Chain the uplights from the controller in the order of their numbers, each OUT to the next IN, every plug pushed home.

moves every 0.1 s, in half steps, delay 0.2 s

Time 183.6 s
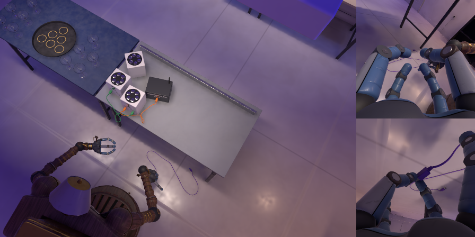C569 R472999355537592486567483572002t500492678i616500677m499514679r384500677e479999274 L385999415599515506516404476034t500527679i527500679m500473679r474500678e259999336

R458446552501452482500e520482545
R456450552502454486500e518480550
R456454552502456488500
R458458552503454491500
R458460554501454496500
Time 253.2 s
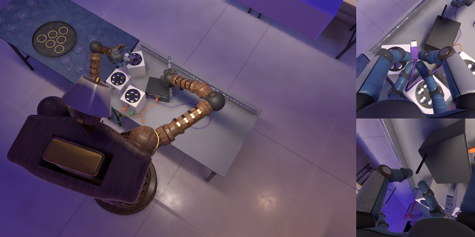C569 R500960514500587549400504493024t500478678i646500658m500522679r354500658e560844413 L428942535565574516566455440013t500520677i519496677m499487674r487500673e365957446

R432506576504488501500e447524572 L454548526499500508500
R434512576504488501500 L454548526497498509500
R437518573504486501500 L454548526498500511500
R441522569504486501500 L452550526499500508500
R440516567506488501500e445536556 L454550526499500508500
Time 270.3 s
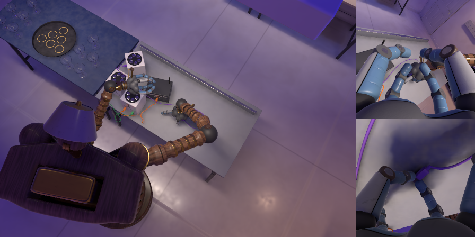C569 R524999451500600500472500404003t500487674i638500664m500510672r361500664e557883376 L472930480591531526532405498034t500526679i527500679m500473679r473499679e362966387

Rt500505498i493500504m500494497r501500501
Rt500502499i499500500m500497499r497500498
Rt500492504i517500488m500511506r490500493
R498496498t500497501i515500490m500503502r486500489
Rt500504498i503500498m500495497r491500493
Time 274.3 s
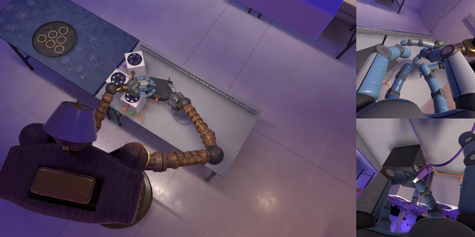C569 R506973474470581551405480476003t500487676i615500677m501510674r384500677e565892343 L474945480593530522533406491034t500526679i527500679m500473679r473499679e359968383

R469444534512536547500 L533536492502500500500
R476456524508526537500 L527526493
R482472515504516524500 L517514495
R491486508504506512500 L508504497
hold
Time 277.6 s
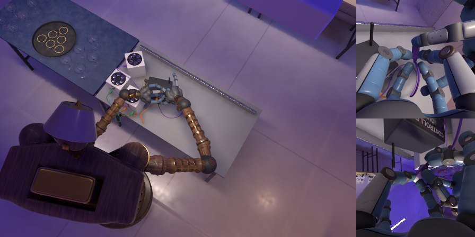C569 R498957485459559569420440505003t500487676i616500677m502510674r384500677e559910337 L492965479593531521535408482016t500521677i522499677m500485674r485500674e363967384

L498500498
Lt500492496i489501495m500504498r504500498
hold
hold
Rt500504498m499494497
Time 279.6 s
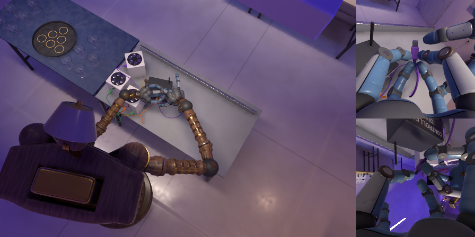C569 R501952479459559569420440505017t500481677i632500668m501518677r368500668e561905330 L492966479593531521535408482015t500520677i522497677m500485675r485499675e363967384

Ri507500494m500502501r494500495
hold
R497498496r496500496
R505490493r497500497
R518478489r497500497
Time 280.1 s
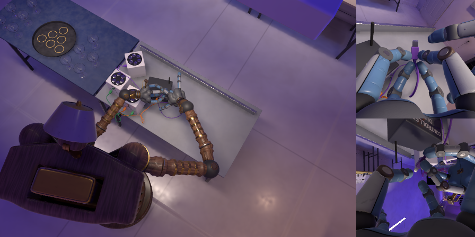C569 R502951478459560569420440505023t500479678i645500658m500521679r356500660e561905329 L492966479593531521535408482015t500520677i522497677m500485675r485499675e363967384

R528470487r496500496 L492498487500500502500
R530464487498500498500 L483498468499498506500
R525462494495502497500 L471498450496498511500
R513460508493504497500r497500497 L462500433494496515500i491503496m500503498r503501498
R501464520489504496500 L459502426495496517500
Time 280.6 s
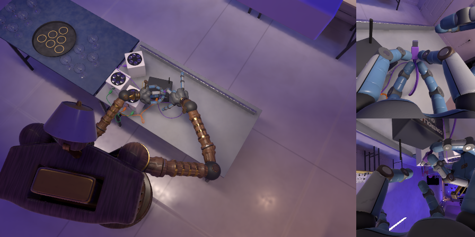C569 R509945475460561569420440506023t500479679i645500658m500522679r357500660e564898326 L489966474591535521538409483015t500520677i522497677m500485675r485499675e361969380

R490470528487504494500 L457504424495496517500t500494497i490503495m500504498r505501498
R479476534489506494500e511456563 L453506427495496517500t500492496i488503494m500505497r506500497
R469482534487506496500r497500497e507458568 L449508427493496519500m500506497
R461486533486506498500e502466573 L442510431493498519500
R451492533486508500500e495476578 L434514436493496521500i488503494
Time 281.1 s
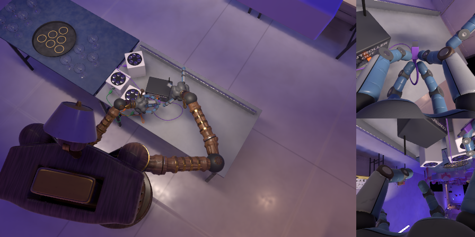C569 R507937482466569564418445516023t500479679i645500658m500522679r358500661e567886341 L478968454584550523553416490014t500519677i521497677m500485674r486499674e352973366

R442498532486508502500r497500497e491484577 L428518443493496521500
R436502529485508505500e487490577 L423520450493496521500
R432506530485508507500r497500497e483494578 L418524461493494521500
R428508530485508509500r497500497e480496574 L416526470493494521500
R428512528483508509500r497500497e474498577 L412528480494494523500
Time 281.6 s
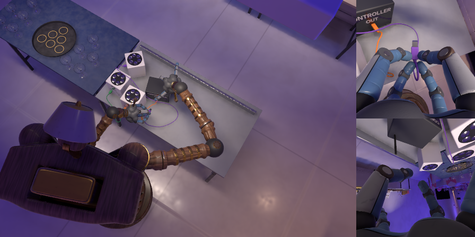C569 R493937491468577555421446529023t500479679i645500658m500522679r360500663e563882362 L459973438572566523568427497014t500519677i521497677m499485674r486500674e343974354

R428512528482508511500r494500494e471502578 L410530493494494525500
R426516529482510511500e466508577 L412530507494494525500
R424518529480510514500e462508577 L414528520494492523500
R424520529478510514500 L414528531494492523500
R423520527478512514500 L417528536496494523500
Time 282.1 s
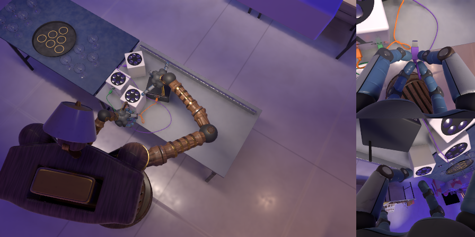C569 R473942498464583544430445546023t500479679i646500658m500522679r360500663e554882383 L435981436555580523582442506014t500519677i521497677m499485674r486500674e337974348

R421522525476512516500 L422528542496494523500
R421524527476512516500e447516570 L424528541497494521500
R421524527476512514500e443512570 L424526543497494519500
R423524525476512514500e440518565 L426524543497494519500t500495498i492503497m501502500r501500500
R425526525478512512500e439520559 L428524544499492516500
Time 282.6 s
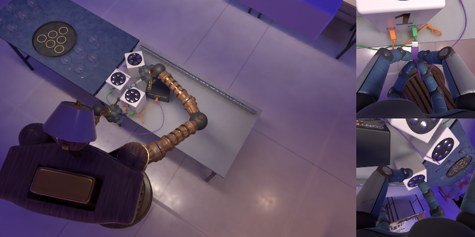C569 R451949506456585528444450566023t500479679i645500658m500522679r360500663e540886402 L412990446537590522590459513014t500519677i521497677m499485674r486500674e338974351

R429528524480510512500e436524555 L432524544499494516500t500494497i490503495m500503498r503500498
R431530522480510512500e436524551 L435524545499494516500t500494497i491503495m500503498r503500498
R435532521480510512500e435522547 L441524546498494514500i490503495m500504498r504500498
R437532521481508509500e434522543 L453528548500494514500i491504496m501503499r503500499
R440532518483506509500e434524540 L476530551500496512500t500493497i490504495m501504498r505500498
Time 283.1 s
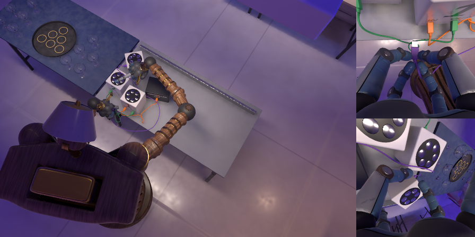C569 R431957512449585513457461581023t500479679i645500658m500522679r360500663e522892416 L393997458522595521594474520014t500519678i521496678m499485675r485500675e340974356

R448536515487506508500e441524532 L496530549t500492496i488504494m501506497r506500497
R461540511491506506500 L510528545501498504500t500491496i487503493m500507496r507500496
R479538506494504503500 L516524536503498504500
R492536499 L519516529m500507496
R497526496 L516512524i487504493
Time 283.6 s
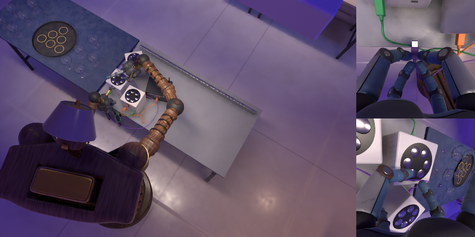C569 R417968516443582504464471588023t500479679i645500658m500522679r360500663e508898423 L389999472514597520596481523014t500519678i521496678m500485675r486500675e345973365

R499510496 L516510522t500493497i489504495m500505498r505500498
L511508514500500500500t500495497i491504496m500503499r503500499
L505502505t500494497
hold
L500498498m500504498
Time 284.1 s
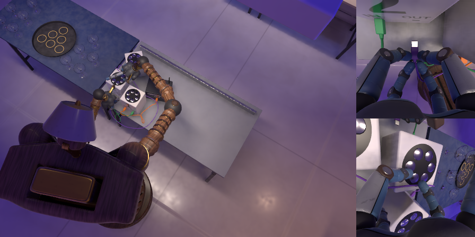C569 R417972516443582504464471589023t500479679i645500658m500522679r360500663e507900422 L393999478513597521596482523014t500519678i521496678m500485675r486500675e348972370

hold
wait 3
R502498498 L502498498
hold
hold
hold
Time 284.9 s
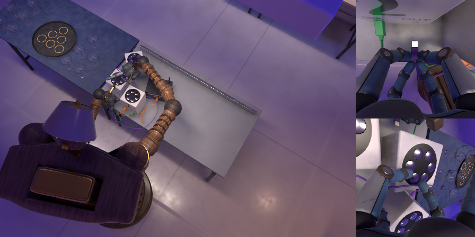C569 R417972516443582504464471589023t500479679i645500658m500522679r360500663e508900422 L393999478514597521596482523014t500519678i521496678m500485676r486500676e348973370

R498504498 L503498508500502500500
R498510498 L509498517
R500514498 L511500518500502500500
R500514498 L511500516500504500500
R500514498 L509498517
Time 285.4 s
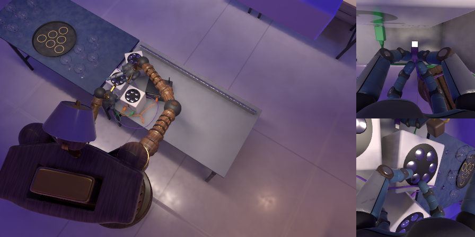C569 R417974516443582504464471589023t500479678i645500658m500522679r360500663e507901422 L395999481514597521596482522014t500519678i521496678m500485676r486500676e350972373

R500518500 L509498515
Rt500496503 L509498515
R500516502 L508500513
Rt500493504 L506502509
L503500508
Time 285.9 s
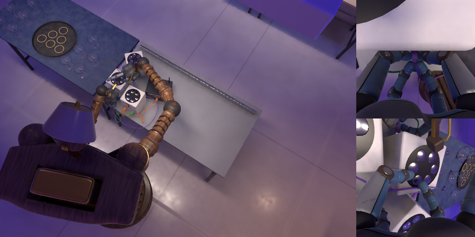C569 R417975515443582503464471589019t500483676i645500658m500522679r360500663e506902422 L398999485514597521596482520014t500519678i521496678m500485676r486500676e352971377

Rt500491505 L503498508
Rt500491505 L503498508
Rt500490506 L503498506i490504495m500505498r505500498
R498516502t500489506 Lt500493496i488504494m500506497r506500497
Rt500488506 Lt500492496i487504494m501508496r508500496
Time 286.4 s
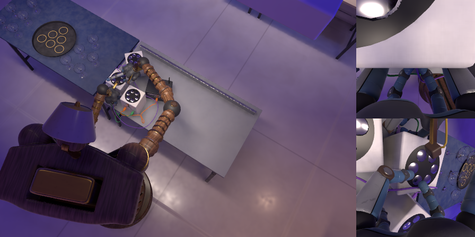C569 R417975515443582503464471589020t500482677i645500658m500522679r360500663e506902422 L398999486514597520596482520014t500518678i520496678m499485676r486500676e353970379

Rt500488506 Lt500491495i486505493m501509495
Rt500487506 L501498504502500498500
R498514502 L498500502509500494500
R498512500t500486506 L498500498515500491500i487505493r508500496
L498498498518500489500
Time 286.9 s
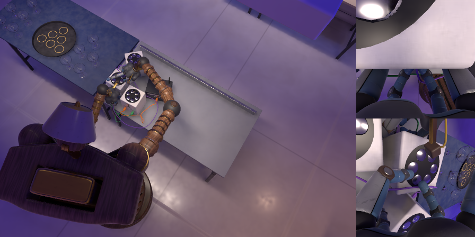C569 R417974515443582503464471589021t500481678i645500658m500522679r360500663e506902422 L398999487515596523596480520013t500518678i520495678m500485675r486500675e352971377

Rt500486506 L498498500518500487500
hold
hold
Rt500486506
hold
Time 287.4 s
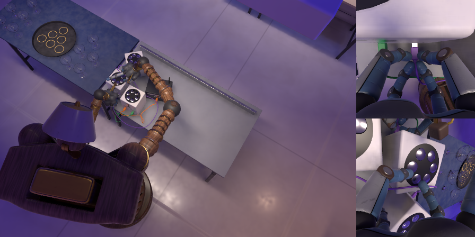C569 R417974516443582504464471589022t500479678i645500658m500522679r360500663e506902422 L398999486521592532594472517013t500518678i520495678m500485675r487500675e348973370

hold
R500512498t500485506e494500503 L503496508
R500510498e496498503 L508496511
L508496513
Rt500486505 L511494514504500497500
L511494516
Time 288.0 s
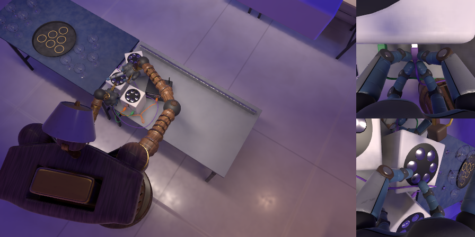C569 R417974516443582504464471589023t500478679i645500658m500522679r360500663e506901422 L399999487521592532595472517014t500518678i519495678m499484675r487499675e348972370

L512494520
L512494522
L512494524
L512494522
Rt500487505
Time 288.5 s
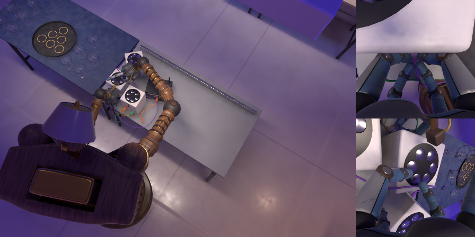C569 R417974516443582504464470589023t500478679i645500658m500522679r360500663e506901422 L400999489522592532595472517014t500517677i517492676m501483676r486501675e349972372

L504498510
L501498504
L498498500
L496498499
Rt500488505 L495498495
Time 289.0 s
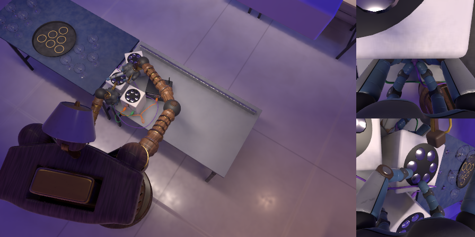C569 R417974516443582504464471589024t500478679i645500658m500522679r360500663e506901422 L400999489522592533594471516013t500517677i517492676m501484676r487501675e349972372

L493498493
L495498493
Rt500489505
hold
hold
R503494495t500489505 L498498498
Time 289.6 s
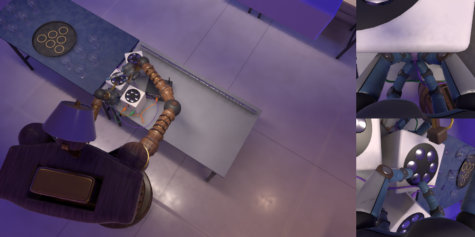C569 R417974516443582504464471589024t500478679i645500658m500522679r360500663e507901422 L400999488523591534594471517013t500518678i518494677m502485675r488503675e348972370

R505476495 L500498500
R507458495t500493503 L500498500
R510444496t500504498 L500498500i489504494m498508496r506497496
R513434496t500509496e515466504 Lt500495497i493504496m498504498r501497498
R520426497t500509496e519460503 Lt500503500i502504500m498495501r492497502
R524418496e519458503 L497498496t500508501i508504502m498489503r487497504
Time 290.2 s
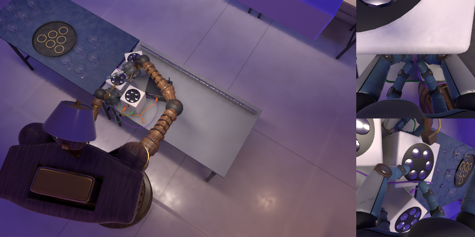C569 R419964515443582504464471589031t500471682i645500658m500522679r360500663e511895422 L400999489522592533594471517014t500518678i518494677m502485676r488503675e348972371

R525414494e518460501 L495498495t500509501i509504502m498488503r486497504
R526418496e514462502 L495498495t500507501i508505502
R521428494e511468502 L497496492t500502501i506505502m500497501r496500501
R515444495e505476503 L495482495i505505501
R510462496e501484504 L495466495t500499500
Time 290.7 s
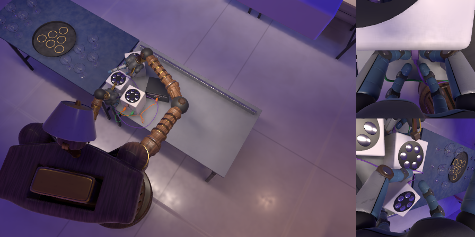C569 R426942515443582505464470589024t500478679i645500658m500522679r360500663e518884421 L399999488522592533594471517035t500528679i526498678m500473679r473500679e348972370

R504480497 L491454495
R500494498 L487448494
L482436491i498499500
L482426487i497498500
L487418482
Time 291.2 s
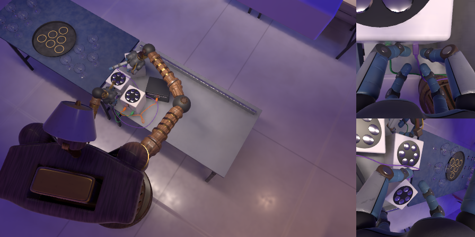C569 R428936515443582504464471589024t500478679i645500658m500522679r360500663e520881421 L397998487522591534594471517034t500527679i530502679m500473679r473500679e348972371

L490414477
L494418477
L498430478
L499446484
L498462490
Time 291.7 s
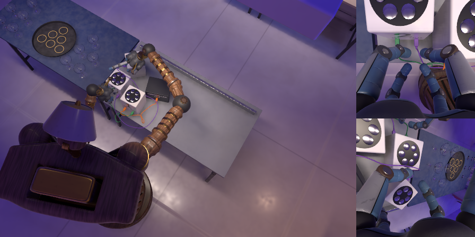C569 R428936515443582504464471589024t500478679i645500658m500522679r360500663e520881421 L394976481523591534594471517034t500527679i527500679m500473679r473500679e351971376

L497480494
L497492496
hold
hold
hold
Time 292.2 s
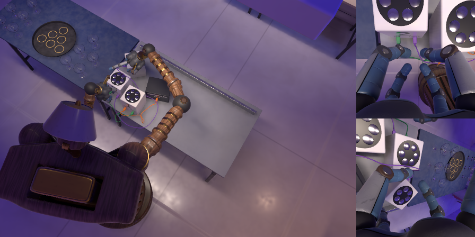C569 R428936515443582504464471589024t500478679i645500658m500522679r360500663e520881421 L394969480522592533594471517034t500527679i527500679m500473679r473500679e352970379

hold
hold
hold
hold
hold
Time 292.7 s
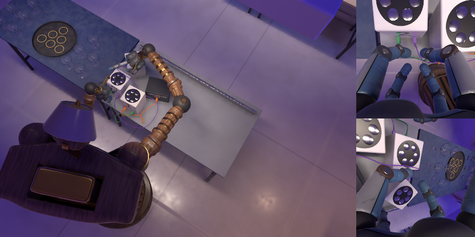C569 R428936515443582504464471589024t500478679i645500658m500522679r360500663e520881421 L394969480522592533594471517034t500527679i527500679m500473679r473500679e352970379

hold
hold
hold
hold
hold
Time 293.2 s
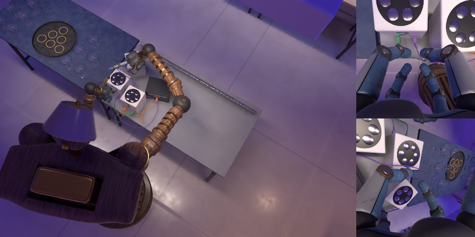C569 R428936515443582504464471589024t500478679i645500658m500522679r360500663e520881421 L394969480522592533594471517034t500527679i527500679m500473679r473500679e352970379

done
